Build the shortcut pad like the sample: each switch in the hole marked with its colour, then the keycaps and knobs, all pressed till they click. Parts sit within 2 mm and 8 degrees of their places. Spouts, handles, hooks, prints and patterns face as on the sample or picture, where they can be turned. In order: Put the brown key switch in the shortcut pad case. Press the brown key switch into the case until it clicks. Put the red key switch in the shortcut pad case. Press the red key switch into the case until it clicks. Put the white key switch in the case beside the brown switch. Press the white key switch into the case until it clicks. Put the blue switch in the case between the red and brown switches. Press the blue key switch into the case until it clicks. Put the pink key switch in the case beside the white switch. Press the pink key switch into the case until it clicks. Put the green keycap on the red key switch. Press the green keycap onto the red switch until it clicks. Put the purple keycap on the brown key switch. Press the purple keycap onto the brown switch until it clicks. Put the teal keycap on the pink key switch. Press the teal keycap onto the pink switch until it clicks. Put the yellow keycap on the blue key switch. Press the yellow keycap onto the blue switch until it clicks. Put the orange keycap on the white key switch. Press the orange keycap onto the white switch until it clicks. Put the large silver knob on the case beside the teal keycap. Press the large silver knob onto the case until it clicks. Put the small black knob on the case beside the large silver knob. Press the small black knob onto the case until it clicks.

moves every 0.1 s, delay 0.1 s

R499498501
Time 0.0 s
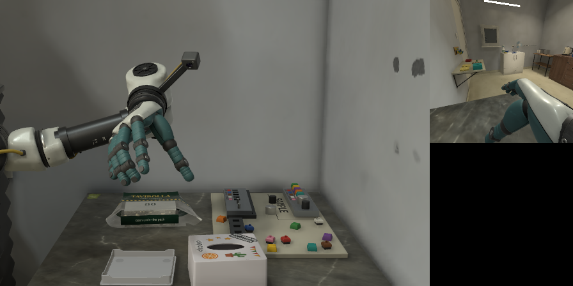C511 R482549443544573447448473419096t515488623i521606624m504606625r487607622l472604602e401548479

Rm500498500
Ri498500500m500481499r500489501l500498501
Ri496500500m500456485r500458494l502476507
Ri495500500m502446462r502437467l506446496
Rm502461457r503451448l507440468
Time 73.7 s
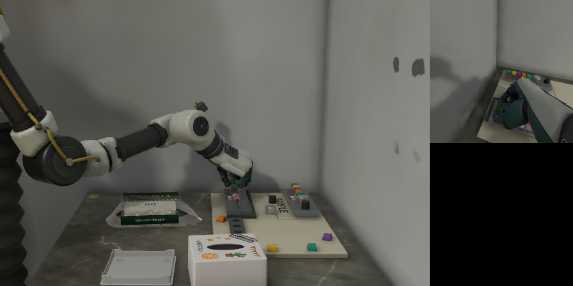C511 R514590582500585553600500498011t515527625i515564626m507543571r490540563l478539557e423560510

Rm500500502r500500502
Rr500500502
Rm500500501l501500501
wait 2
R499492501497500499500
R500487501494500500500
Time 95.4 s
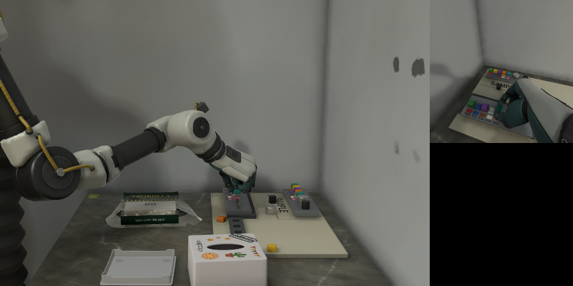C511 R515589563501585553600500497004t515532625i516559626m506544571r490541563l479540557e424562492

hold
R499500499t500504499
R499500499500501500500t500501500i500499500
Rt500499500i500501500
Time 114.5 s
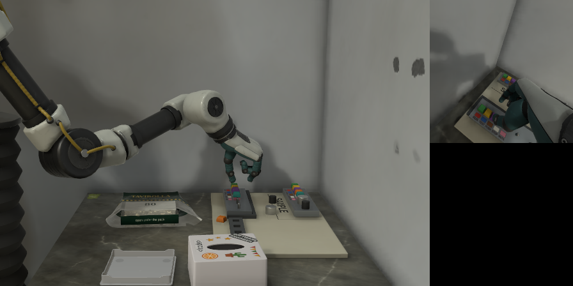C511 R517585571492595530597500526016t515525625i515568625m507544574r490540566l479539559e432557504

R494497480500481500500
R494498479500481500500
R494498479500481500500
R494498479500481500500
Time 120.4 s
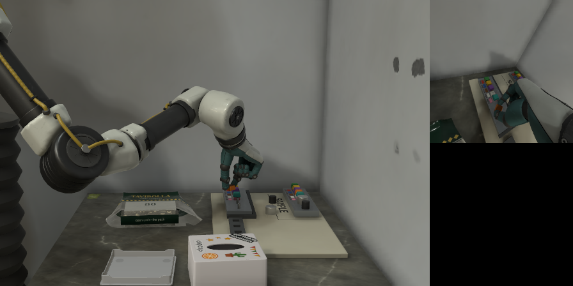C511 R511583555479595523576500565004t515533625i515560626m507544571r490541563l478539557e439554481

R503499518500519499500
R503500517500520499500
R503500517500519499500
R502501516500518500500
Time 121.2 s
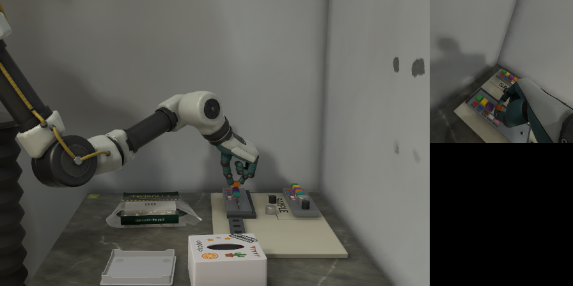C511 R514585568494595530598500521003t515533625i515560626m507543570r490541563l478539557e429559503

R500504502500504500500
R499502501
R499500500
hold
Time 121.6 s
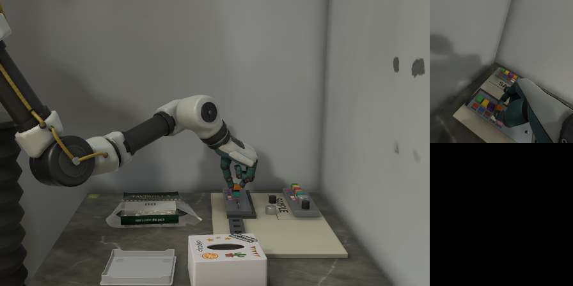C511 R514587568494595530598500518003t515533625i515560626m507543570r490541563l478539557e428559504

hold
hold
R498498499500506499500
R497498499500512499500
R496499500500513500500
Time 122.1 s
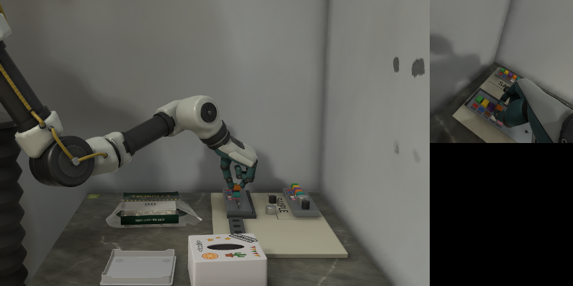C511 R514587568497595531599500512003t515533625i515560626m507543570r490541563l478539557e426560505

R497500500500512500500
R498502500500507500500
R499503500
R499504500
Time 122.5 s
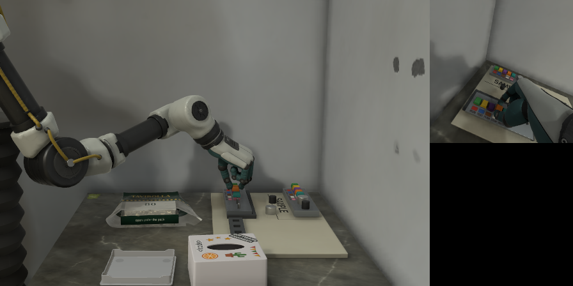C511 R514588568501595531600500499003t515533625i515560626m507543570r490541563l478539557e424560508

R499504500
R498502500
Rt501502499
Rt500501500i500499500
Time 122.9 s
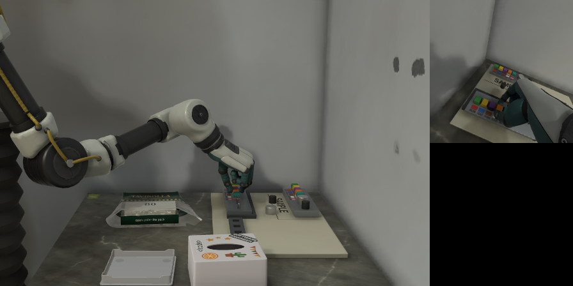C511 R514590568501595531600500499003t515534625i515560626m507543570r490541563l478539557e424560507

Rt500499500i500501500
Rt500497500i500503500
Rt500495500i499505500
Rt500494500i499506500m500500502r500500501l500500501
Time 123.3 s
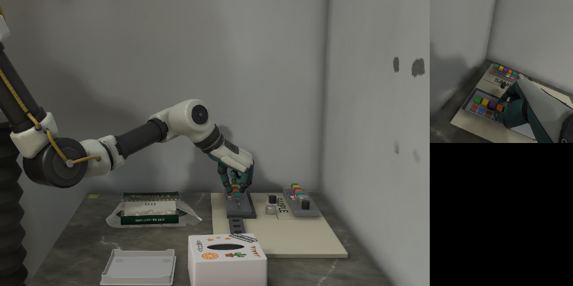C511 R514590568500595531600500499008t515531625i515564626m507543570r490541563l478539557e424560507

Rt500497500i500503500r500500502l500500502
Rm500500502
Rm499500502r500500502l501500501
Ri500499500r500499501l501500501
Rr500499501
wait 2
R500492500
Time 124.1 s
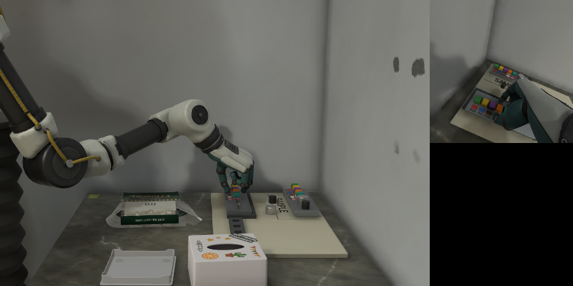C511 R514590568501595531600500499012t515528625i515566626m506543573r490540566l479539560e424560507

R501487500m500500501
R504487500
R508492500
R511496500
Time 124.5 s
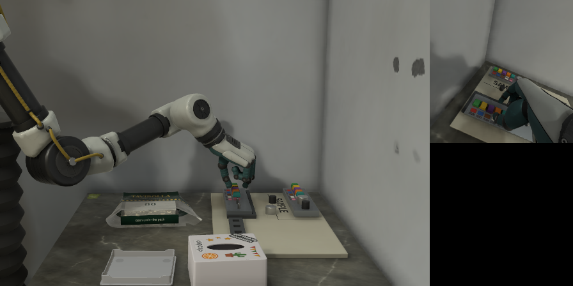C511 R516586568501595531600500499012t515528625i515566626m506543574r490540566l479539560e426559508

R511499500
R506503500
R501507499
R498509499
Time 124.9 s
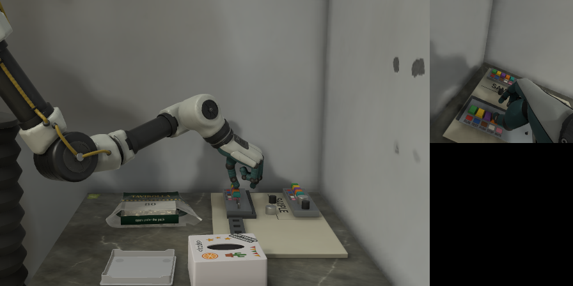C511 R519587568501595531600500499012t515527625i515566626m506543574r490540566l479539560e428558508

R497513498i500500499
R497517498
R497519498
R498515500t497500500
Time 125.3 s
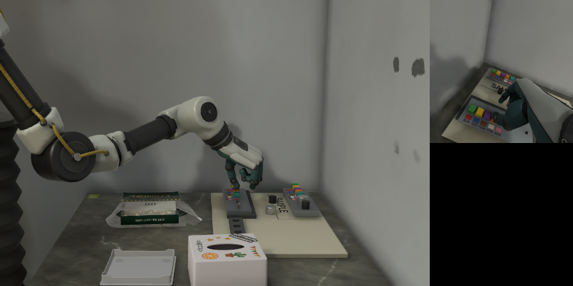C511 R519588567501595532600499499011t518529624i516566625m506543574r490540566l479539560e428558508

R498510501t496499500
R499506502t495498500
R499502502t495499500
Rt495499500
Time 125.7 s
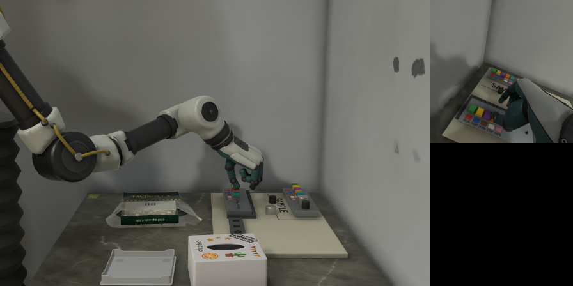C511 R519588568500595531600500499012t516528624i516566625m506543574r490540566l479539560e429558508

hold
R498502500t496500501
hold
hold
R498498499t497494500i500505500
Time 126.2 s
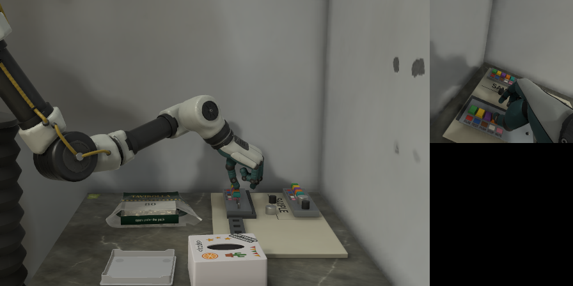C511 R519588568501595531600500499012t515528625i516566625m506543574r490540566l479539560e429558509

R498494499t497493500
R500492497501500500500t498493500
R503492493504500500500t501499499i499501500
R509495482508500499500t503501499
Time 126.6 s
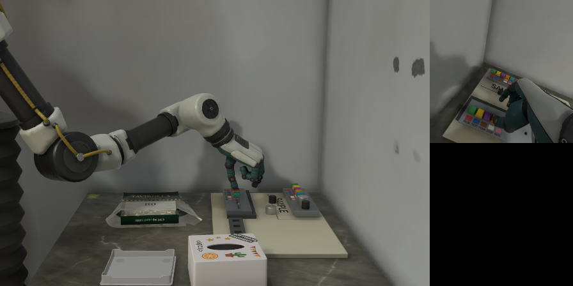C511 R520586567500595532600500499021t512521625i516570625m506543574r490540566l479539560e429558506

R515497472511500499500t503502500
R521499463513500500500
R523501460515500500500
R520504464514500500500
